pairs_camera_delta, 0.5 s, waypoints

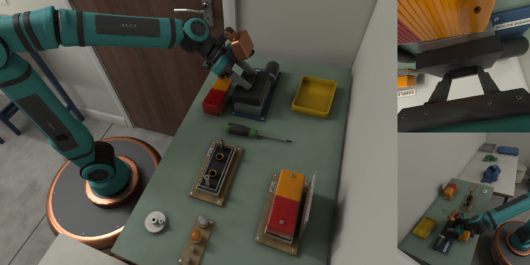R 164 -171 878, 80 56 19, 38 -73 57, 55. Camera 693, -14 -61 -78

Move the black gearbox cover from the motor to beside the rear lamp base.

position x=-2 y=-14 z=-23 rotation rx=+3.3 ry=-2.1 rz=+1.1 grip=-10
